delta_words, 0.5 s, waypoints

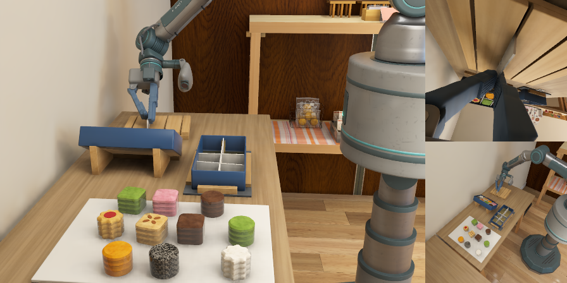R -176 368 1164, 1 72 -69, 100 0 1, 1. Base. Camera 416, 0 35 94, 100 0 0

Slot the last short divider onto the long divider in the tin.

R right 11 up 44 near 13 cw 6 close 1 B500500500
